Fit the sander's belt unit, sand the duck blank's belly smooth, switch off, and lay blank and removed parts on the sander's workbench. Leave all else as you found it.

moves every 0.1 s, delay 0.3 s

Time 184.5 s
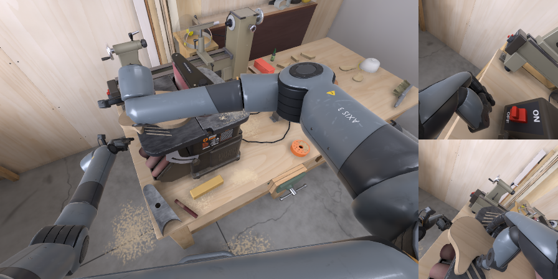C554 R447617361500600499468501595049t517511624i526576625m506575624r486543556e544559318 L408681379568542560573455449000t523456581i524452624m506456575r487460567e422613260 E493554

R504500504500504499500i500485497
R504500505500503499500i500485497
R504500505501503500500i500485497
R504500505501503500500i500485497
R504500505500503500500i500485497 L502500501
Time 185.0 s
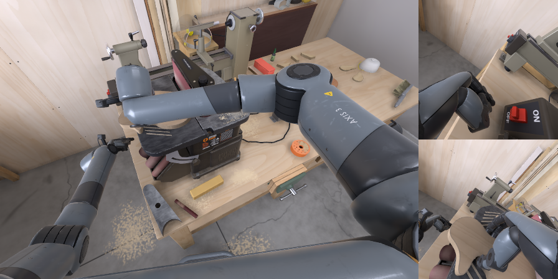C554 R447617361500600499473501596049t516511624i526576624m506575624r486543556e543560318 L408681379568542560573455449000t523456581i524452624m506456575r487460567e422613260 E493554

R504500506500503500500i500485497
R504500505500503500500i500485497
R504500505501503499500i500485497
R504500505501503499500i500485497
R504500506500503500500i500485497
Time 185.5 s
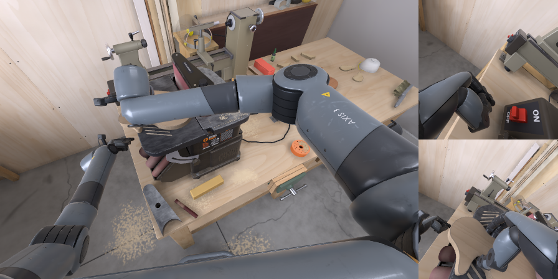C554 R447617361499600499478501598049t516510624i526576624m506575624r486543556e542560318 L408681379568542560573455449000t523456581i524452624m506456575r487460567e423613260 E493554

R504500506500503500500i500485497
R504500505501502500500i500485497
R503500505501502500500i500485497
R503500505500502499500i500485497
R503500505500502499500i500485497 L500501500
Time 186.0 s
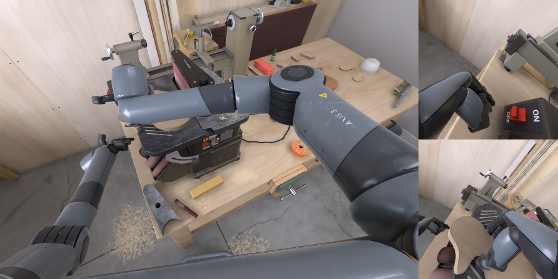C554 R447617362500600499484501599048t517510624i526576624m506574623r486543556e541560317 L408681379568542560573455449000t523456581i524452624m506456575r487460567e423613260 E493554

R503500505501502500500i500485497
R503500504501502500500i500485497 L500500501
R503500504i500485497m500479492
R503500504500501500500i500485497
R503500504501502500500i500485497
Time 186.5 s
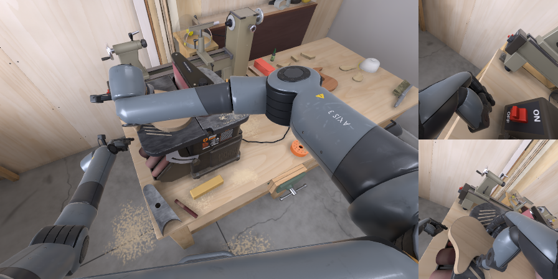C554 R447617363500600499489501599048t518510624i526577624m506574623r486543556e539560317 L408682378568542560573455449000t523456581i524452624m506456575r487460567e423613260 E493554

R503500505501502499500i500485497
Ri500485497
R503500505500502500500t500544487i500485497
Ri500485497
R503500504501502500500i500485497
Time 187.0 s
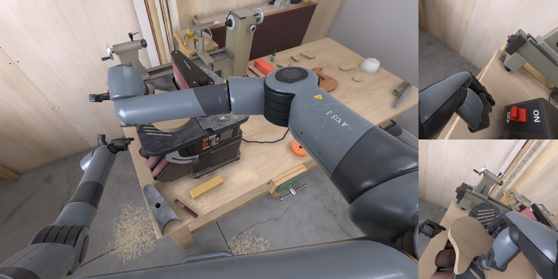C554 R446617363500600499492501600048t517510624i526576624m506574623r486543556e538561317 L408681379568542560573455449000t523456581i524452624m506456575r487460567e422613260 E493554

R504500505501502500500i500485497 L502500501
R504500505500502499500i500485497
R504500505500502499500i500485498
R504500505501502500500i500485498
R504500506501502500500i501485497
